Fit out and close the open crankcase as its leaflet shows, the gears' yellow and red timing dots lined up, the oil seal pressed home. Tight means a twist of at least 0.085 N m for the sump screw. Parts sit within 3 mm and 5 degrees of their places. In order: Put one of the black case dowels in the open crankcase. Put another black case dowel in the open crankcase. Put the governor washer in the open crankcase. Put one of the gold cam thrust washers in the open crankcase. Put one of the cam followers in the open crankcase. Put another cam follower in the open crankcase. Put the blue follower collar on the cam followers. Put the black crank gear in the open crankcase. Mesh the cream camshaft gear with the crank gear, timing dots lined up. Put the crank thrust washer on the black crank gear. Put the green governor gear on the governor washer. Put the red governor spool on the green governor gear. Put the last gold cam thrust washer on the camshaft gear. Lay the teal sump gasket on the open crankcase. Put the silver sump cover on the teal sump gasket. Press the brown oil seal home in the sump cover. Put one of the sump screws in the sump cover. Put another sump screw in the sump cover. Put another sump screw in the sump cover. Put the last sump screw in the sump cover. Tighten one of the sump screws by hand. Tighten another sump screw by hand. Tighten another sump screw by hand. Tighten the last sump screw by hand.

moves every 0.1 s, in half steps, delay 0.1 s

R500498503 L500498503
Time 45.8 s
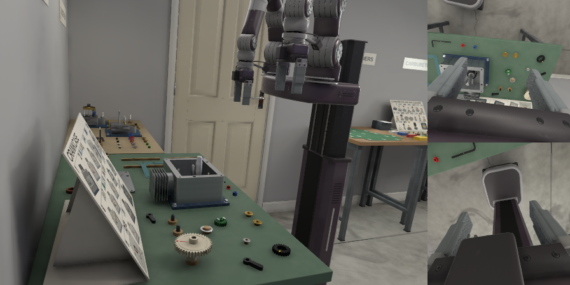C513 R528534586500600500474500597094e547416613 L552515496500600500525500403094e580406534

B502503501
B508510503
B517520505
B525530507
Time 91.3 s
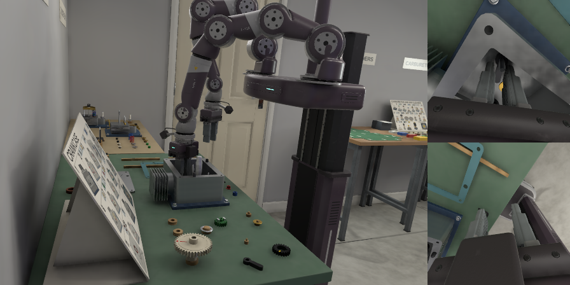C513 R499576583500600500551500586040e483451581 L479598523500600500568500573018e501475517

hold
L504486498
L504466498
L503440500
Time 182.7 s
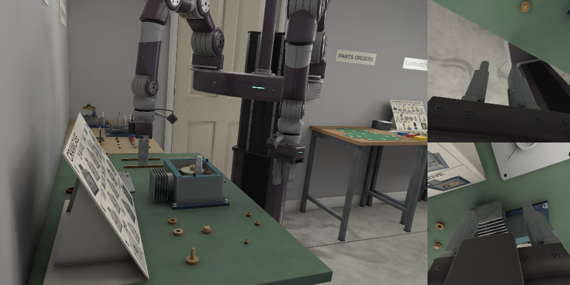C513 R445578502500600500475500597074e454454517 L555584485500600500440500580032e553457478

R415548541500462500500
R421546535499464502500
R432540528500472503500
R453534518500482503500
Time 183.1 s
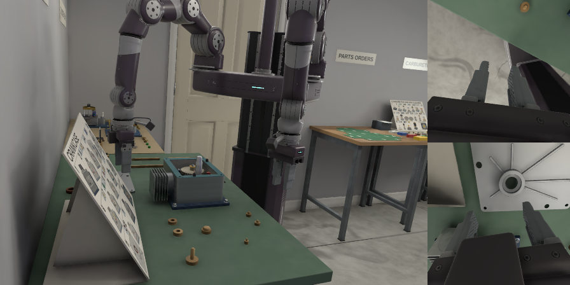C513 R428589510501600500450501586074e440464524 L555584485500600500440500580032e553457478

R475528512499488502500
R489516505
hold
R500498500
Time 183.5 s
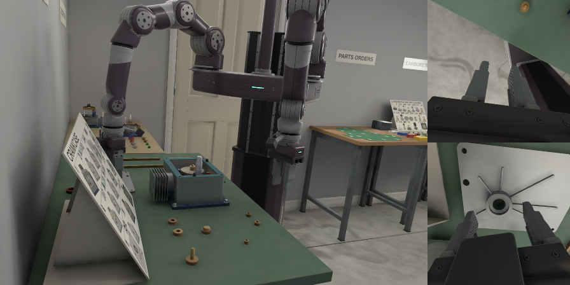C513 R420595513500600500441501581074e435471527 L555584485500600500441500580032e553457478

hold
hold
hold
hold
R503498500
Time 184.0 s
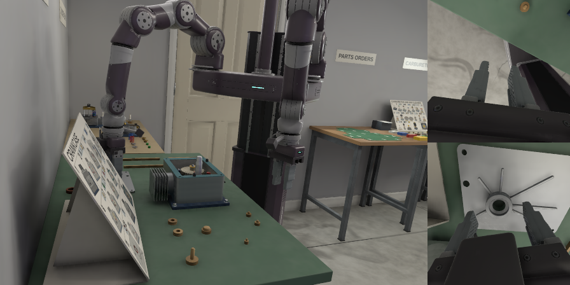C513 R420595513500600500442500581074e435471527 L555584485500600500441500580032e553457478

hold
hold
hold
R499512502502500501488
R499524502
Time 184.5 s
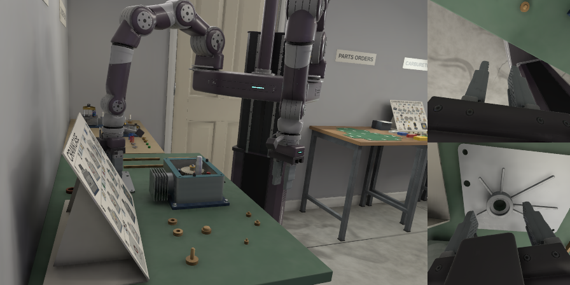C513 R420595513500600500442500581074e435471527 L555584485500600500441500580032e553457478

R500526503500500500500
R502522501
R502516501
R502512501
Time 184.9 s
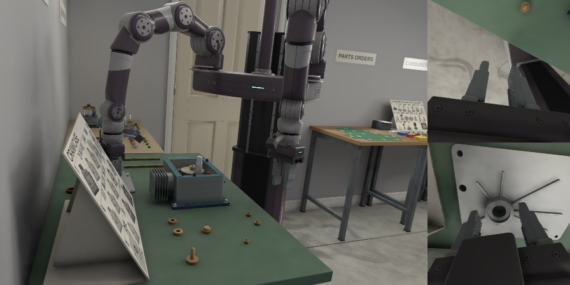C513 R420601513500600500442500581062e435477526 L555584485500600500441500580032e553457478

hold
hold
R502498501
hold
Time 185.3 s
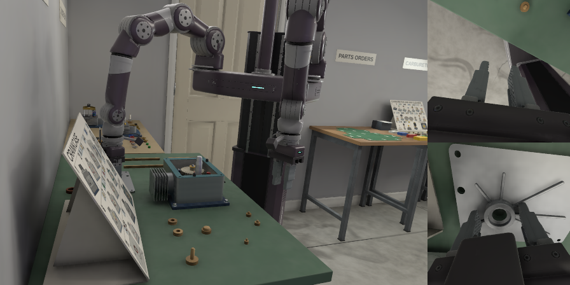C513 R420602513500600500442500581062e435478526 L555584485500600500441500580032e553457478

R502498501500500500460
R502498501500500500460
R502498501500500500460
R502498501500500500490
R502496501500500500490
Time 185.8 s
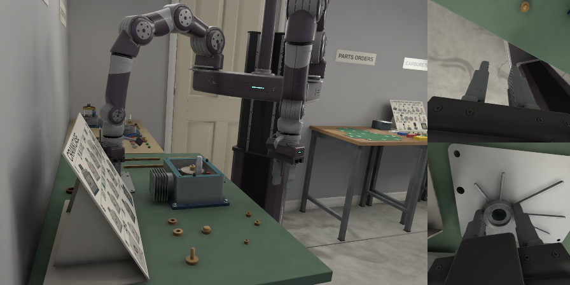C513 R420602513500600500442500581046e435478526 L555584485500600500441500580032e553457478

R502478501500500500490
R503456502
R512430504
R527408507
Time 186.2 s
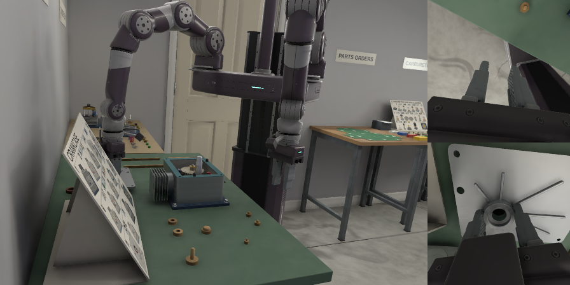C513 R420596513500600500442500581046e435474526 L555584485500600500441500580032e553457478

R541400507
R552404510
R559422510
R567440508
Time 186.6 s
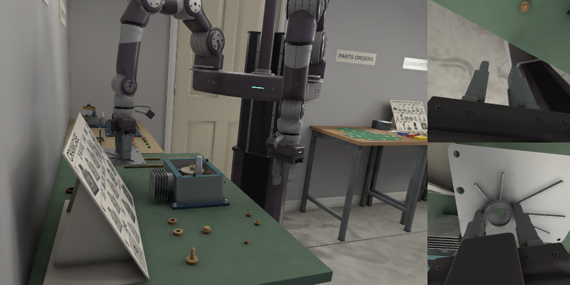C513 R430577515500600500442500581046e441454527 L555584485500600500441500580032e553457478

R581454506
R597464505
R605470501
R608472496
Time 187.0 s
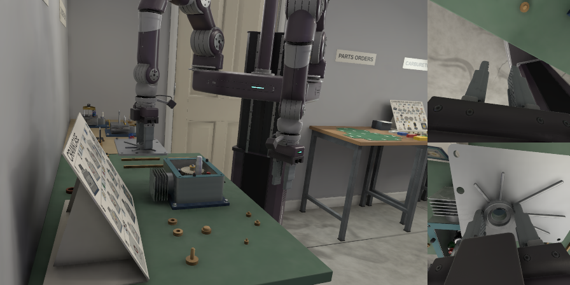C513 R448568516500600500442500581046e453443525 L555584485500600500441500580032e553457478

R609478491
R605482486
R604486478
R603490472
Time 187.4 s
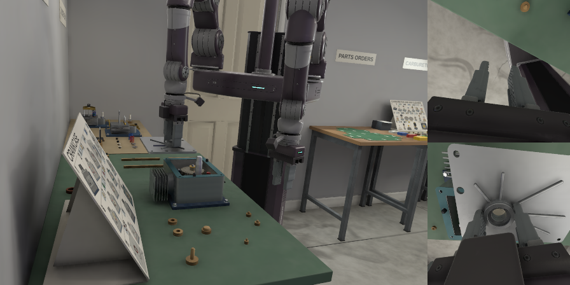C513 R471565513500600500442500582046e471439521 L555584485500600500441500580032e553457478

R596492472
R581494472
R555502480
R530510489
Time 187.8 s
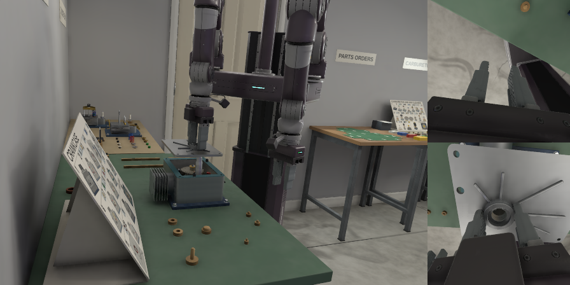C513 R492565506500600500442500581046e491439517 L555584485500600500441500580032e553457478

R512508496
R503500502
hold
R501496506502500501500
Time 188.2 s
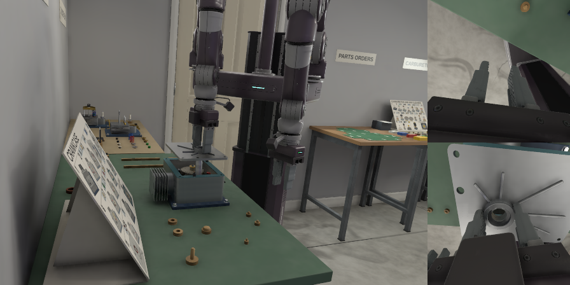C513 R493566505501600500442501581046e493440516 L555584485500600500440500580032e553457478

hold
Re500504527
hold
R497496508500500503500
